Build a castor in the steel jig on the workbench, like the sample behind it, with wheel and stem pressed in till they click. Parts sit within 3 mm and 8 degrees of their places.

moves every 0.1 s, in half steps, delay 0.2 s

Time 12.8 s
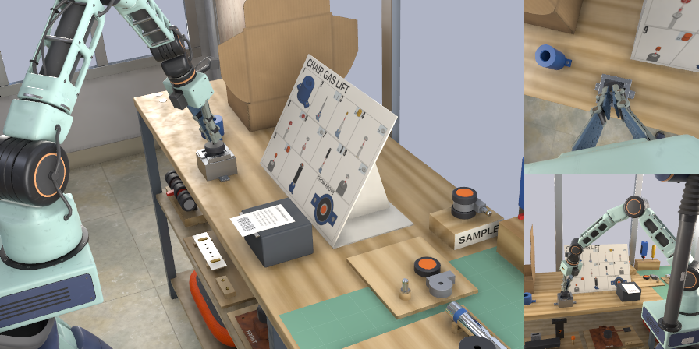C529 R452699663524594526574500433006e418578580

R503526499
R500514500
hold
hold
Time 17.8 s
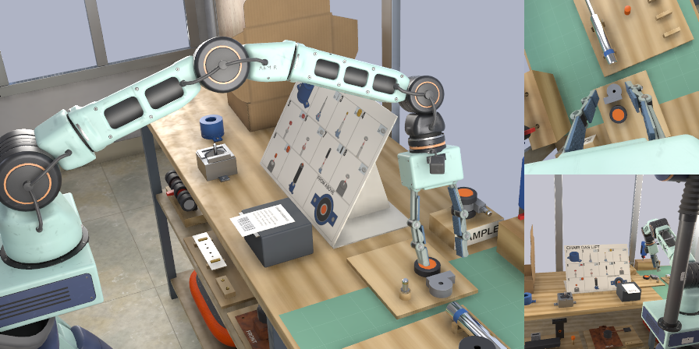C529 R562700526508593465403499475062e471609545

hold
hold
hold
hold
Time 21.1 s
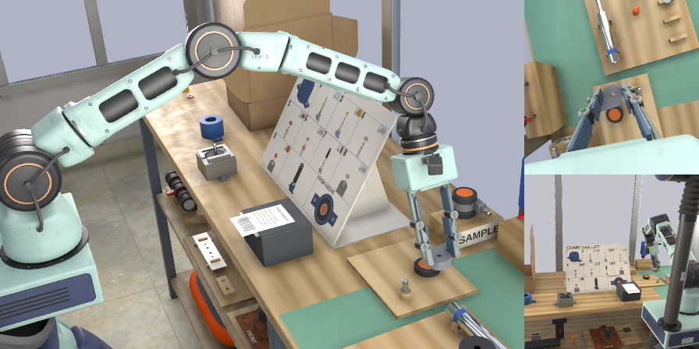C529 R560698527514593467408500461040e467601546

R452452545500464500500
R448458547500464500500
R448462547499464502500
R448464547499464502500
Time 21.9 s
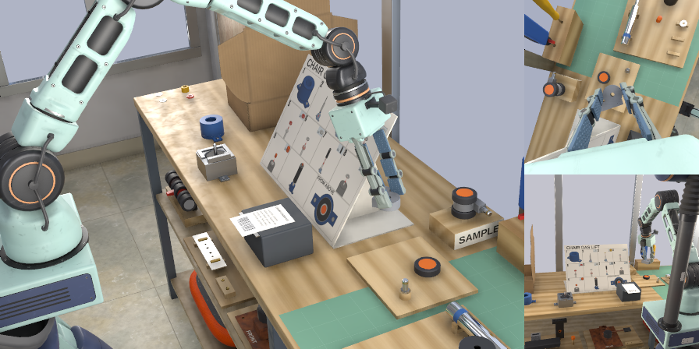C529 R540677546530593479444500417040e442569545

R448474556500464500500
R449476559499464502500
R449478559499462502500
R449480559500462500500
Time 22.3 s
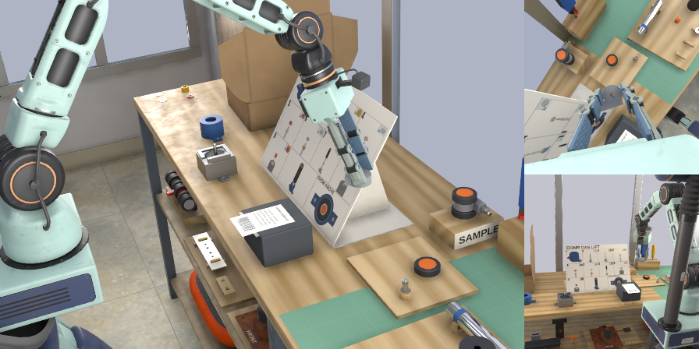C529 R528670558535593489469500405040e431561542

R449482559502464501500
R449484562499464502500
R450488564499464502500
R450492564502464501500
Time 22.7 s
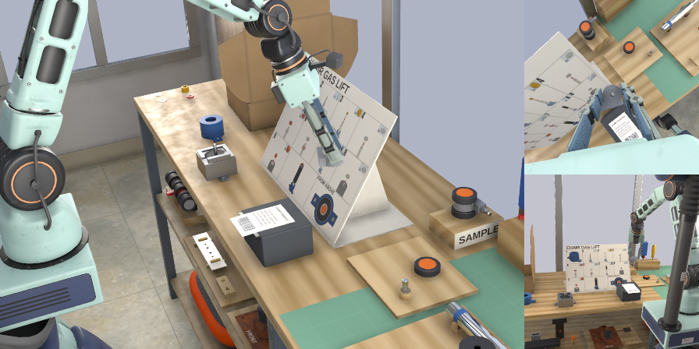C529 R517666572536593499497500400040e422556538

R452496565502462501500
R453498563500462500500
R452500565500464500500
R451500567500464500500
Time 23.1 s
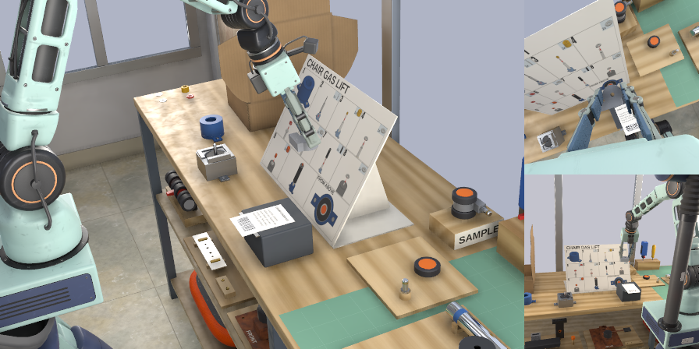C529 R507664584535593508522500402040e418554537

R452502565499462502500
R454506566501462503500
R454510566502464501500
R454512566500464500500
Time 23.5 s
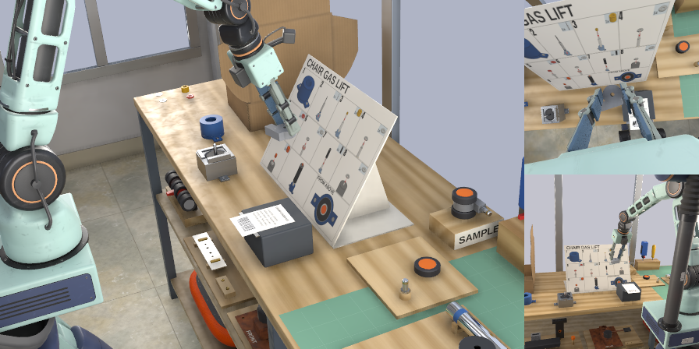C529 R495664601531593518552499414040e416554538

R453514568500462500500
R455516569502462501500
R457518565502464501500
R457522565500462500500
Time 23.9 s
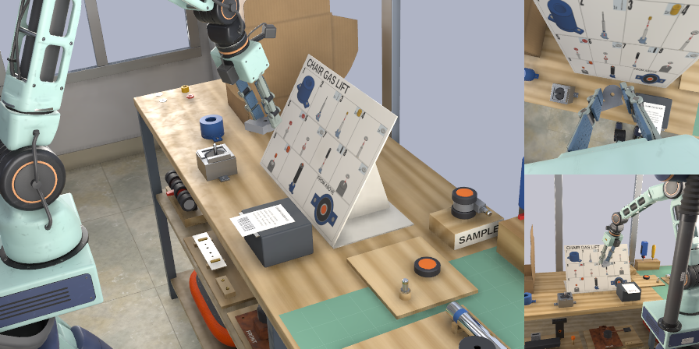C529 R485666616524594526574499432040e418555540

R457522565500462500500
R455524564500462500500
R457526563502464501500
R457528563502464501500
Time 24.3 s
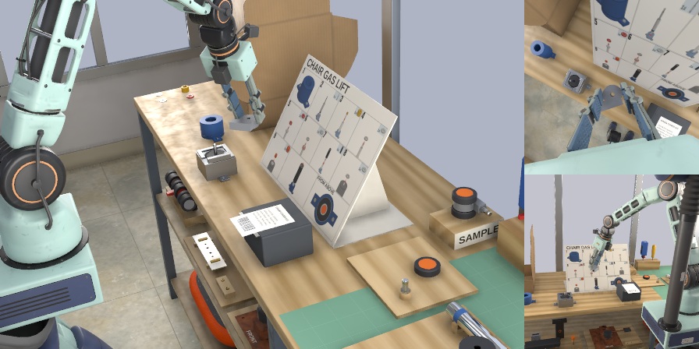C529 R477670628517594531588500453040e424559545

R457530563502462501500
R456530563501462498500
R458532562501464498500e537538533
R459532560500464500500e539544534
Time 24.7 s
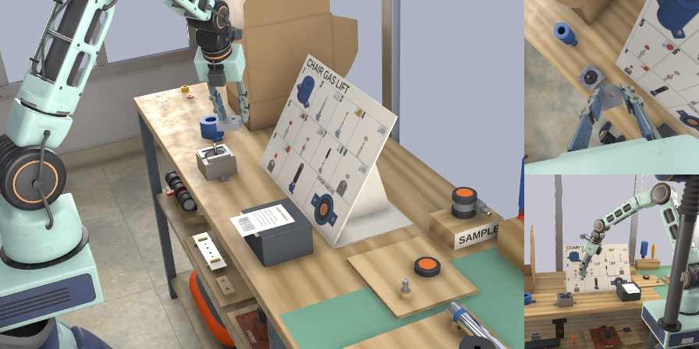C529 R468676643507594535598500479040e431565552

R460534558502464501500
R462536555502466501500
R473536538502472501500
R486534522500480500500
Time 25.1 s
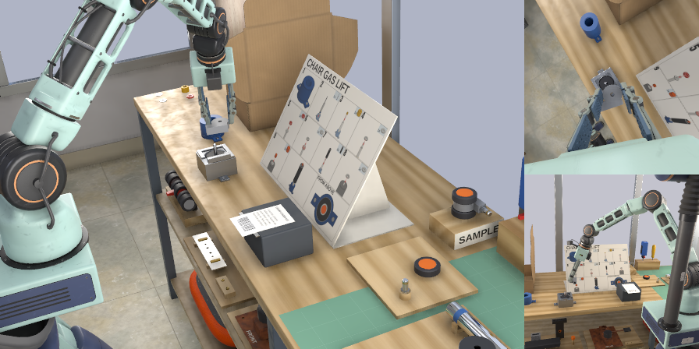C529 R457684658496594535599500511040e439575560

R493528510500488500500
R497520505
R499512502
R500508500
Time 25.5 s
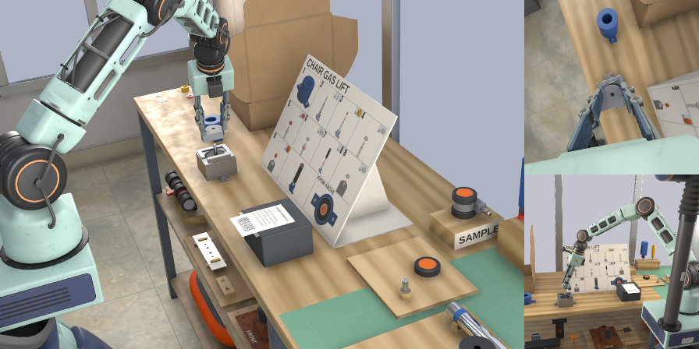C529 R453692664490594534596501527040e443583566

hold
hold
hold
hold
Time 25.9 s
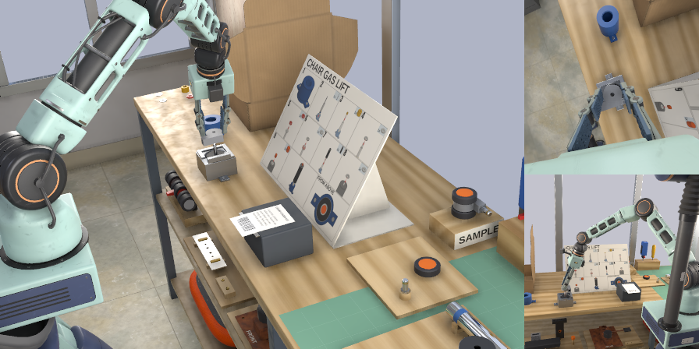C529 R453694664490593534596500528040e443584567

hold
R498506499
R497512501502502501500
R497516501
R500518500
R500520500
R500520500
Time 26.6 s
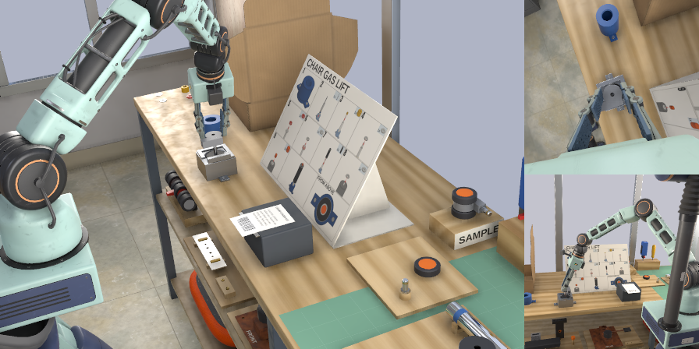C529 R453696664490593535596501527040e444584567

R500522500
R500524500
R500518500
R501510498
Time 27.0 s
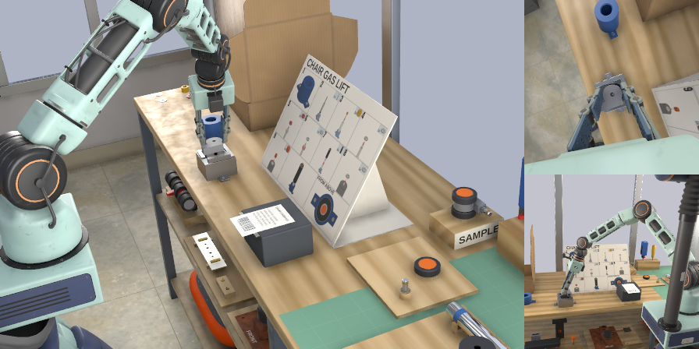C529 R452701664490593535596501527040e445586568

R501508498
R501510498
R500508500
hold
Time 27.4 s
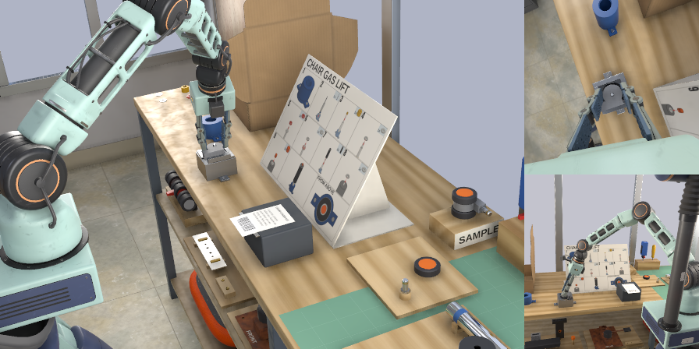C529 R453703664490593535596501527040e445588569

R499500502
hold
hold
hold
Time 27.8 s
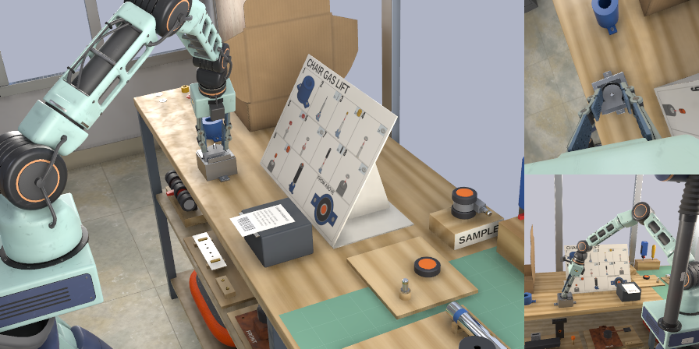C529 R453705664490593535596501527040e445588569

R500500500500500500514
hold
hold
hold
hold
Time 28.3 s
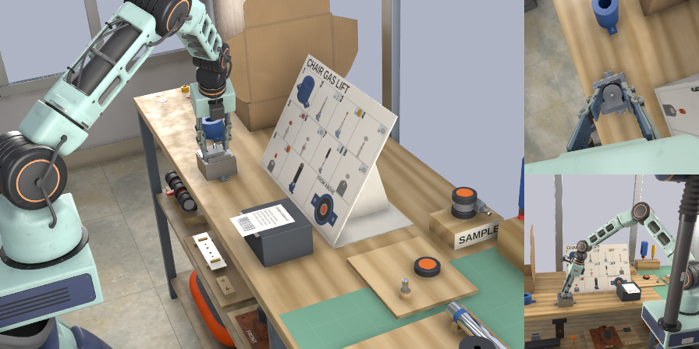C529 R453705664490593535596501527047e445588570

hold
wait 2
R500480500
R502458496
R510436485500508500500
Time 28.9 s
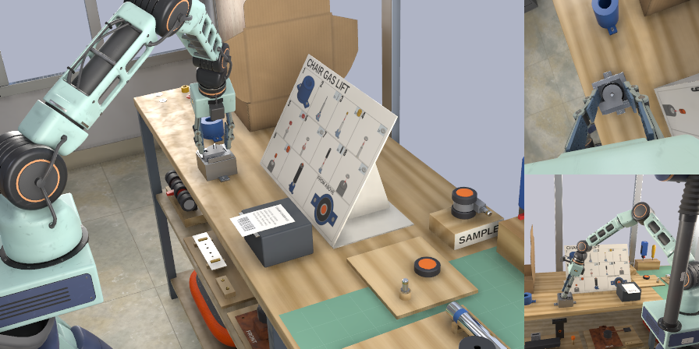C529 R453705664490593535596501527054e445588570

R523426469500518500500
R540442442500526500500
R554470420500528500503
R560488412500528500503
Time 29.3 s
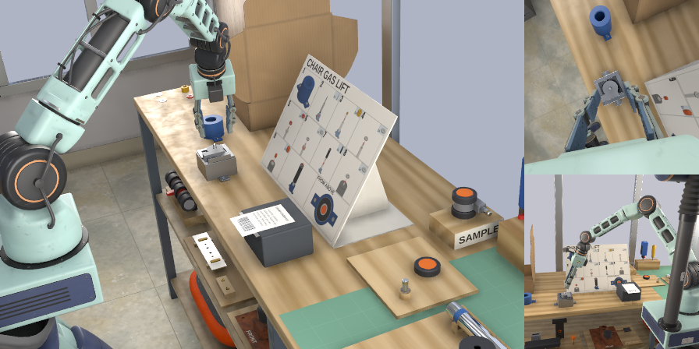C529 R456690659493593536598500518054e442580564

R562490408500530500500
R559492409500530500500
R559492409500530500500
R558494411500528500500
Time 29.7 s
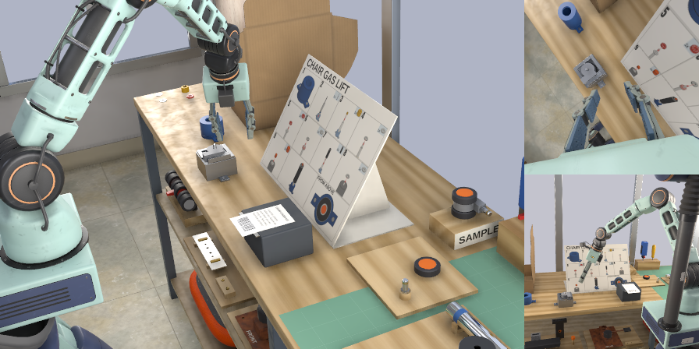C529 R469687640502593537600500495057e440570550

R558494406497530501503
R557494406497530501500
R557494408500528500500
R559498409500528500500
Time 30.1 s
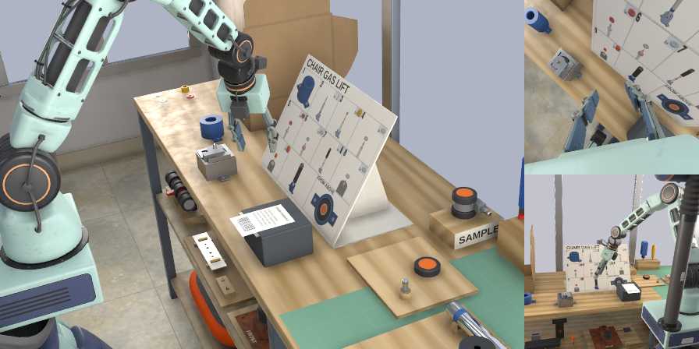C529 R482685619510593536596500472060e437564540

R560500407498530499503
R558500411498530499500
R563500411500530500500
R566502413500530500500
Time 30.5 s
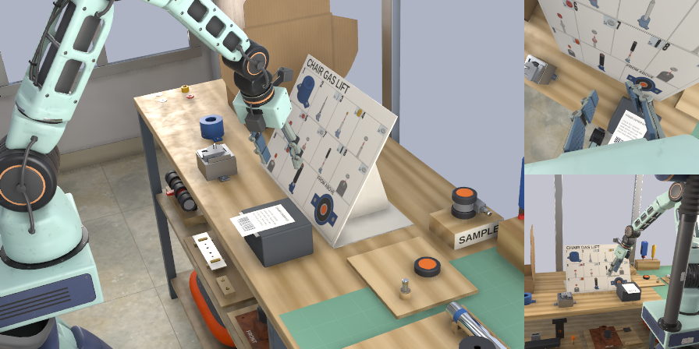C529 R494685599518593533588500452063e435561531

R568506414500530500500
R570508419500528500500
R573510421498528499504
R577512423498530499500
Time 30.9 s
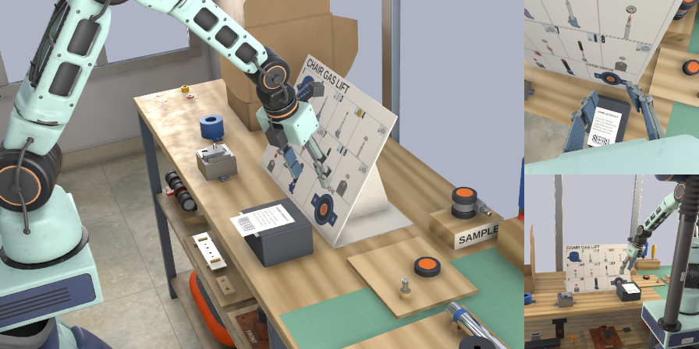C529 R507685582524593529576501435063e436561525

R581514428501530498505
R583518433501530498500
R586520435498530499500
R587520442498530499500
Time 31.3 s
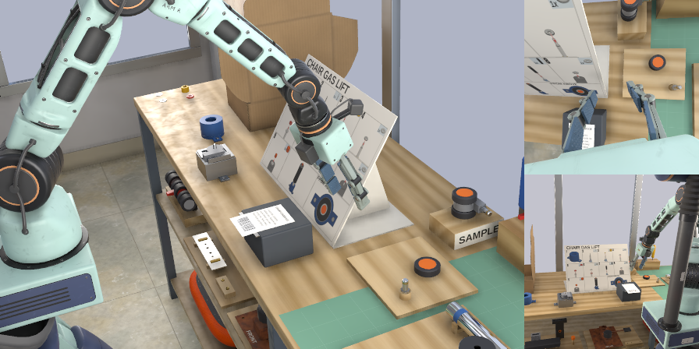C529 R526689563530593522558501418069e442565522

R590522446499530497500
R591526448501530498500
R585526454501528498500
R565530467499522497500
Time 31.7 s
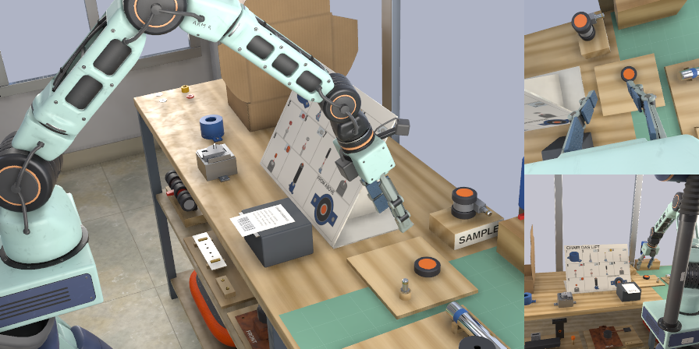C529 R545694549534593514538500407069e452573523

R540534480499516497500
R519530490499510497500
R506522497
R502514501
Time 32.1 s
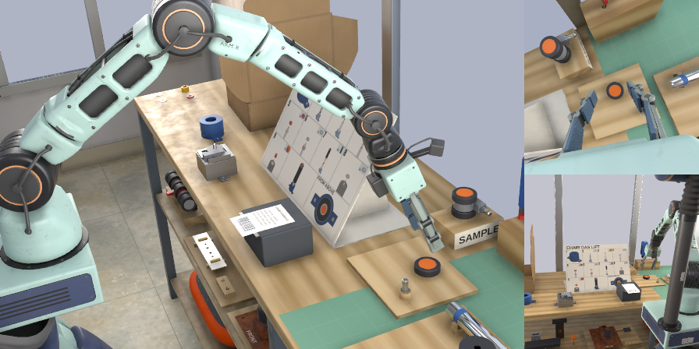C529 R558701542536593509523500403069e461583526

R500508500
R500504500500500500500
hold
hold
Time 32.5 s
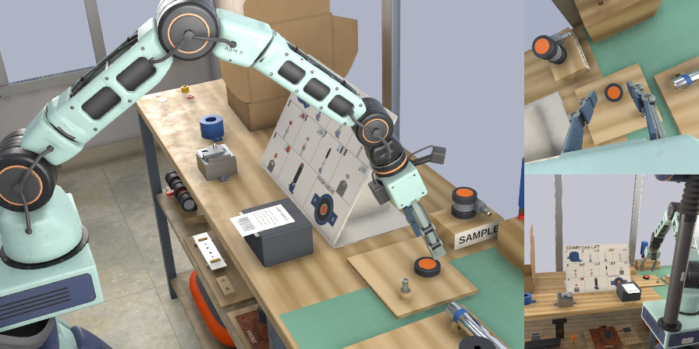C529 R558703542537593508522500403069e462585526

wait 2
R500514500
R500530500500500500496
R500544500
R501548498500500500494
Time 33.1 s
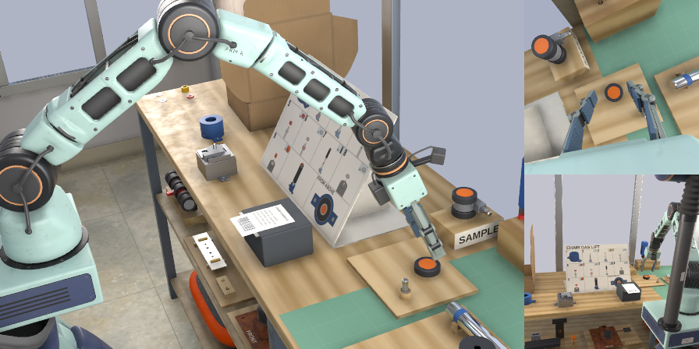C529 R558704542537593508522500402069e463586526

R501542498
R500530500
R500516500
hold
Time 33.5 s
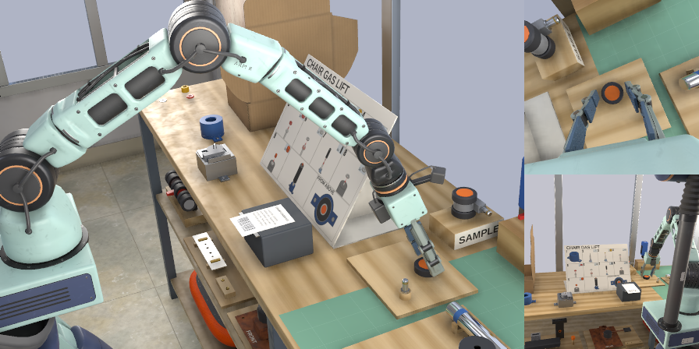C529 R558714542537593508522500402060e466591527

hold
hold
R499500502500500500460
R499500502500500500460
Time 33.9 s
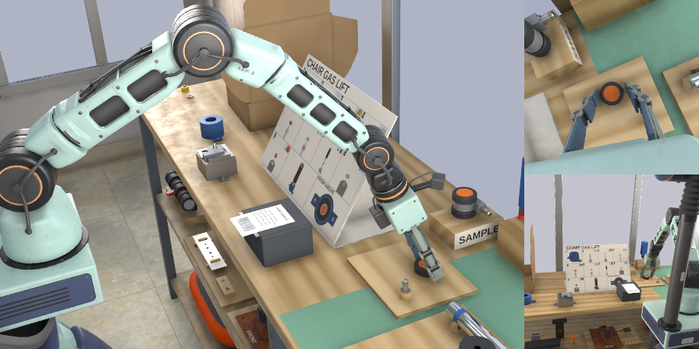C529 R558716542537593508522500402060e467592527

R500498500500500500460
R501498498500500500460
R500500500500500500490
R500500500500500500490
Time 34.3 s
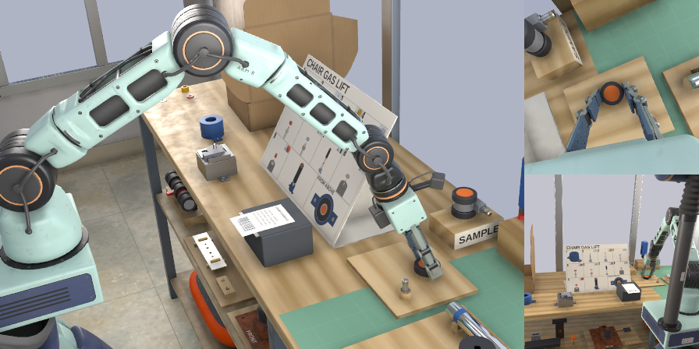C529 R558716542537593508522500402049e467592527

R500500500500500500490
hold
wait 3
R500482500
R497458501
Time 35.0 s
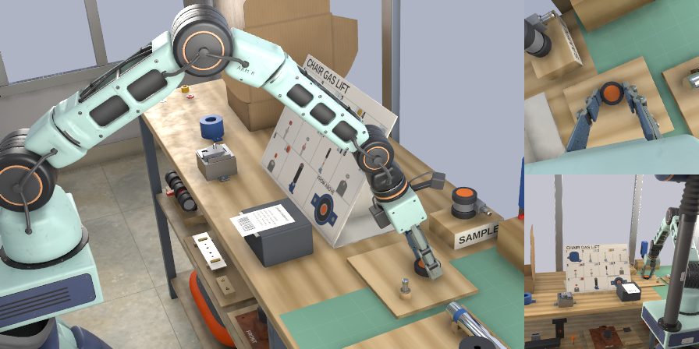C529 R558716542537593508522500402048e467592527

R492432503500494500500
R486414506500488500500
R467412516499486502500
R442422528499484502500
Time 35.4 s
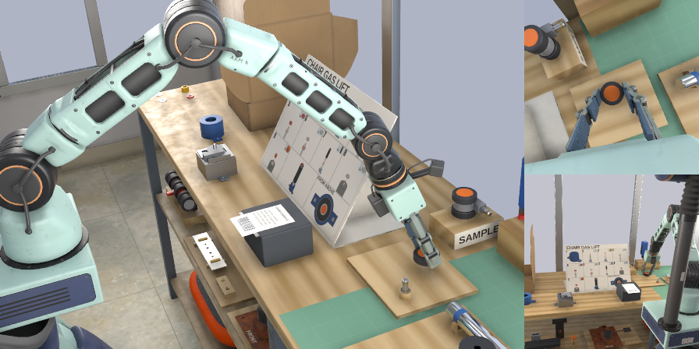C529 R557707543537592509524500403048e463587526

R423442539500482500500
R415460541500482500500
R412468546501484503500
R410472550501484503500
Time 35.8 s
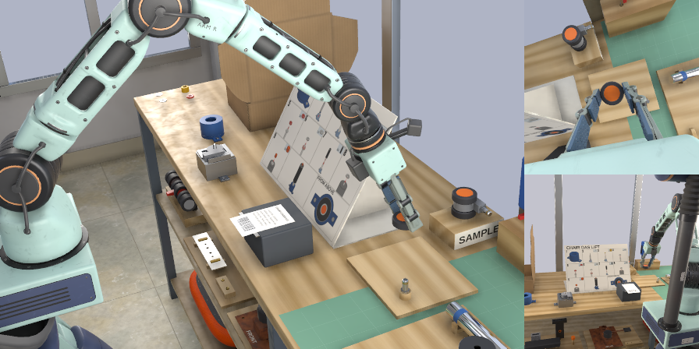C529 R548692547536592512534499406048e451573524

R411474557499482502500
R415476563499482502500
R419480568501482503500
R422484570501482503500
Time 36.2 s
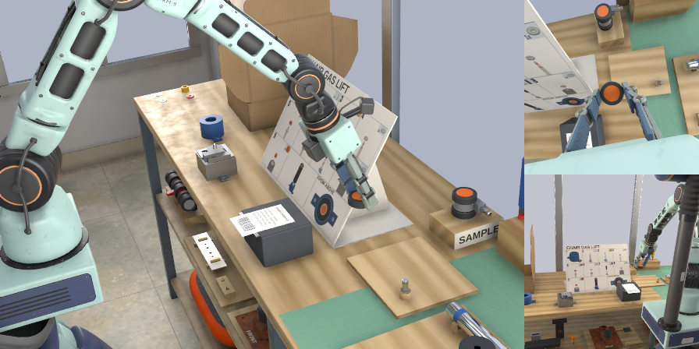C529 R527684559534592518547499412048e438563525

R425488574500482500500
R428490577500482500500
R430492581501484503500
R433496584501482503500
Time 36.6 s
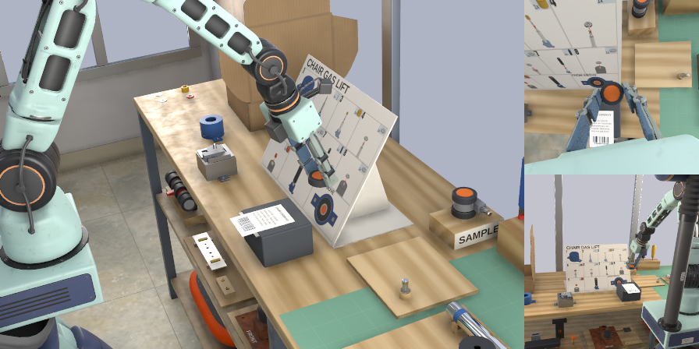C529 R511680573531593521557500418048e428557528

R438498587500482500500
R440500588500482500500
R440502588502482501500
R441504591502484501500
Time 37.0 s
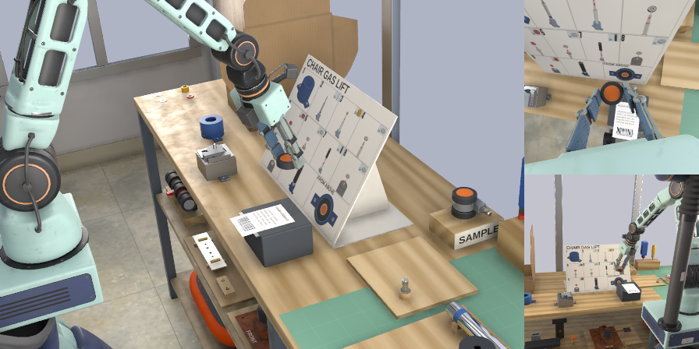C529 R495678594528593526569499428048e423556534

R444506593500484500500
R445508591500482500500
R445508591502482501500
R447508592502482501500
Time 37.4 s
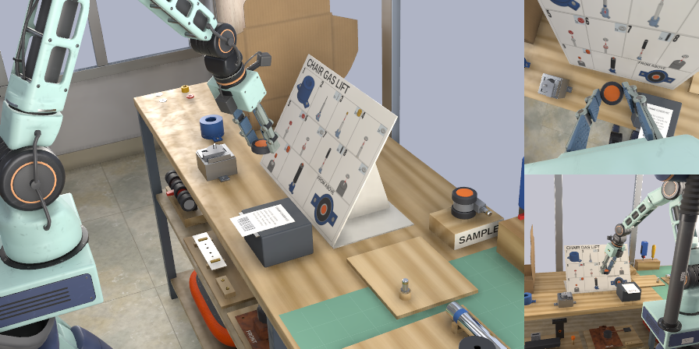C529 R482679614524593529578499437048e422557542

R444510593502482501500
R445510591502482501500
R445510591500482500500
R443512590500484500500
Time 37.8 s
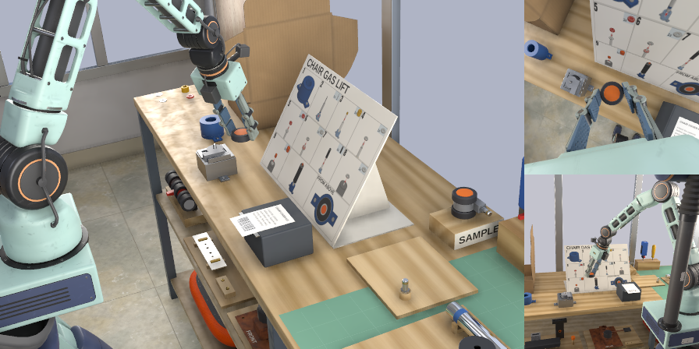C529 R472681631520593531585500447048e422561552

R444514588503484499500
R448514581503484499500
R462522559502486501500
R476530537502490501500
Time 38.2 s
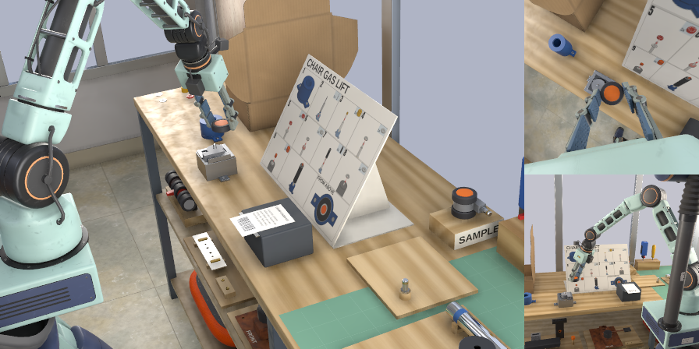C529 R458684654515593534592500460048e422567564

R491526518
R496520507
R499512502
R500508500
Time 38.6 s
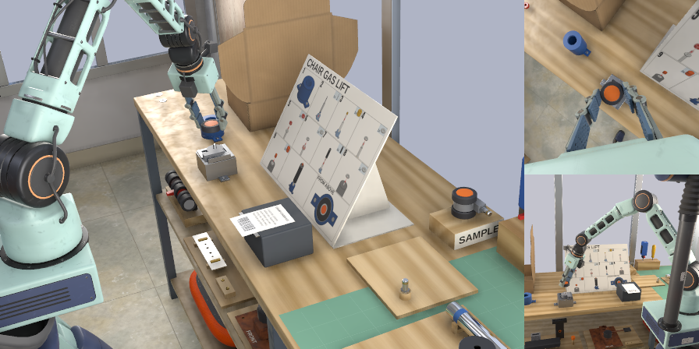C529 R452689664512593535594500467048e423572571

hold
hold
hold
hold
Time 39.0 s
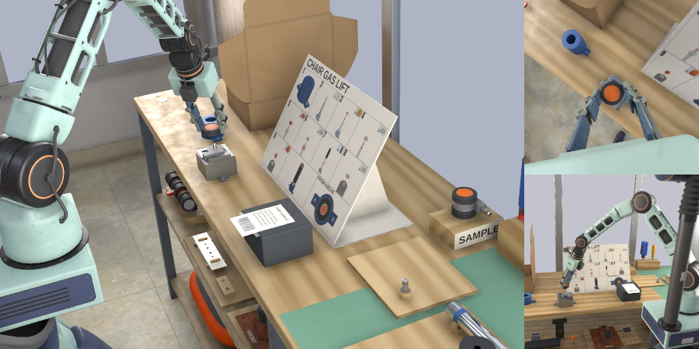C529 R452692664512593536594500467048e423573572

hold
R501506498
R503512499
R504520497
R502524496
R501522498
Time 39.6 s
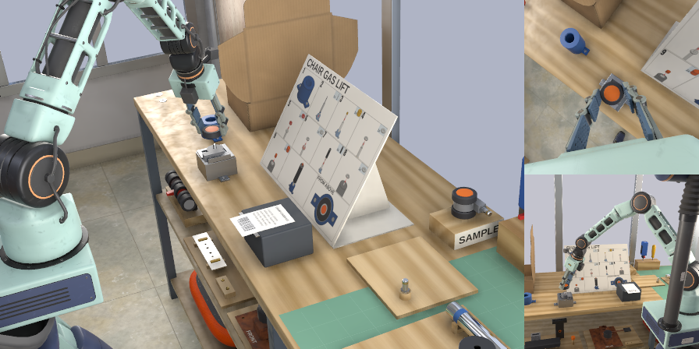C529 R452694664512593536594500467048e423574572

R500520500
R502520501
R502520501
R500520500
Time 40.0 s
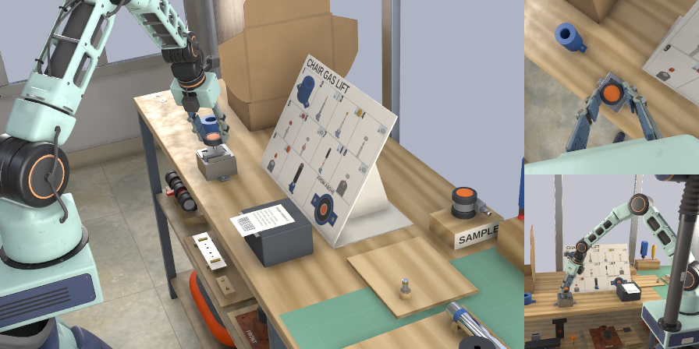C529 R452699663512593536594500467048e424576574

R498522499
R499524497
R497530496
R498538495
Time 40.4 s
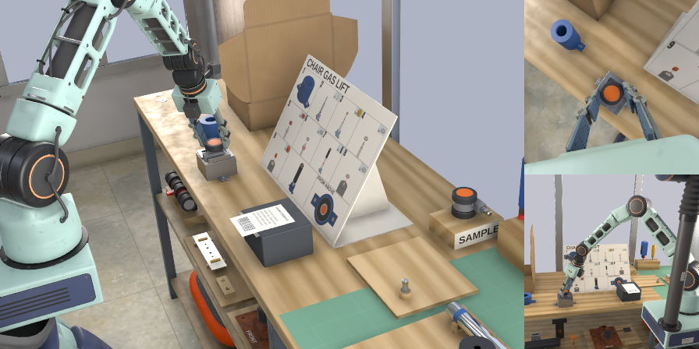C529 R453702663513592536594500467048e424578576

R498542495
hold
R498536495
R497522496
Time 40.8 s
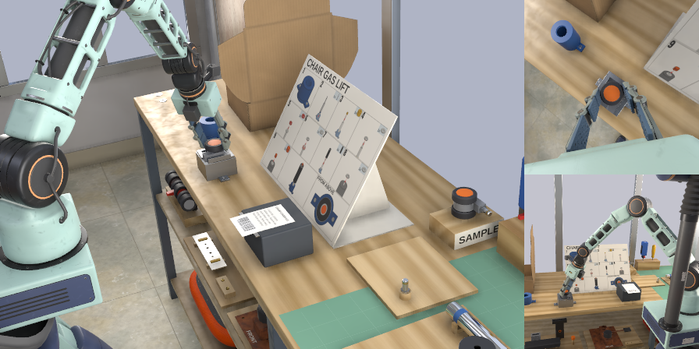C529 R452703663513592538594500466049e424578577

R499510497
R499498497
R498490499
R500486500498500499500
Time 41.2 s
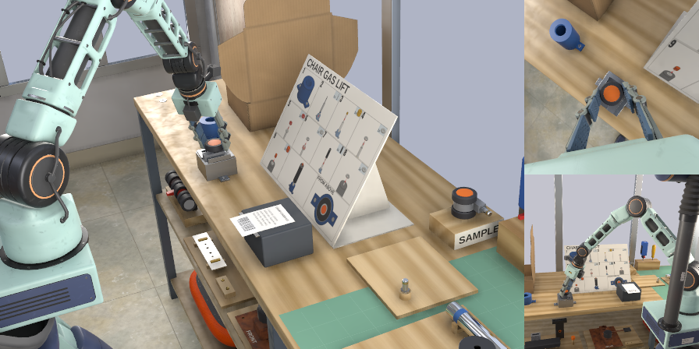C529 R452703663513592537594500467048e424578576

hold
hold
hold
hold
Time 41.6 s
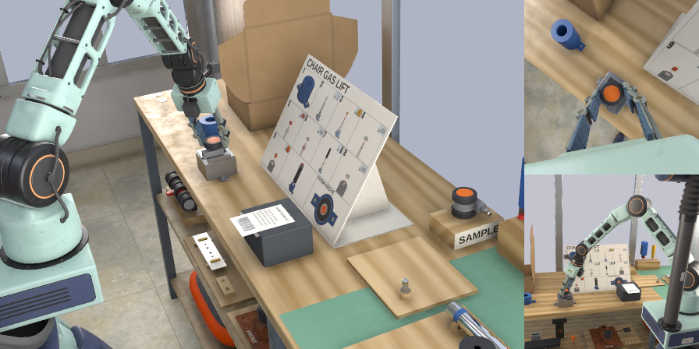C529 R452701663513593536594500467048e424577576

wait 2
R500506500
R500510500
R500508500
R500502500500500500514
hold
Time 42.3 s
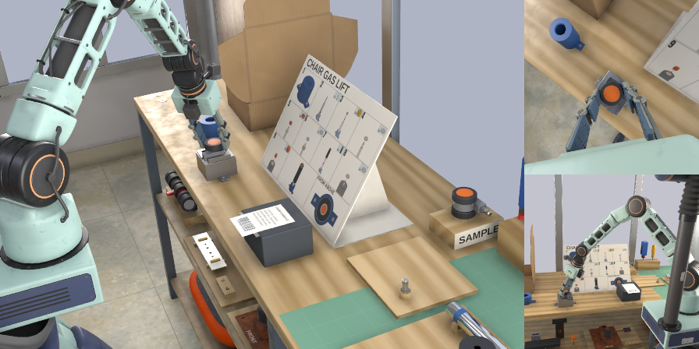C529 R452703663513593536594500467048e424578576

hold
hold
hold
hold
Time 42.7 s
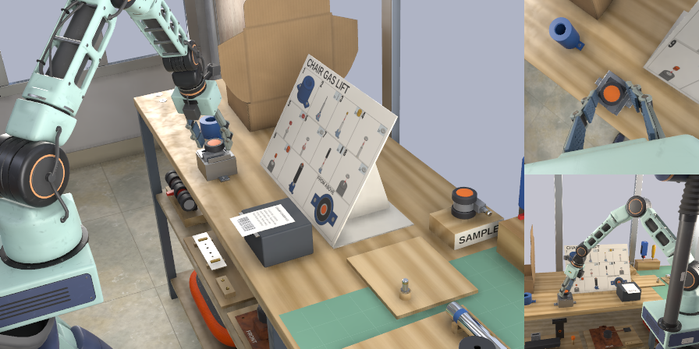C529 R452703663513593536594500467063e424578577

R500482500
R502458496
R511436483500506500500
R525428466500512500500
R542448441500516500500
